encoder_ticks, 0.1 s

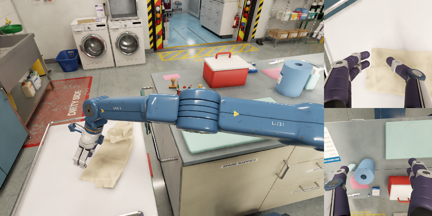R joints 162 0 76 0 -85 -90, 547 -226 422, 0 0 -100, 0 100 0, 126, tips 0 -75 146, 12 74 147, -12 74 147. L joints 136 73 40 -64 -56 112, 363 877 121, -1 40 -92, 89 -41 -19, 36, tips 0 27 145, 12 -26 147, -12 -26 147. Torso joints 783. Camera -136 678 676, 79 -15 -59, -21 -98 -3
3889,2049,2917,2048,1086,1024,126,0,-75,146,12,74,147,-12,74,147,3598,2877,2506,1320,1409,3322,36,0,27,145,12,-26,147,-12,-26,147,783

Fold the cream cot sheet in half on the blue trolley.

3889,2048,2916,2048,1086,1024,126,0,-75,146,12,74,147,-12,74,147,3595,2885,2512,1318,1429,3328,36,0,27,145,12,-26,147,-12,-26,147,783
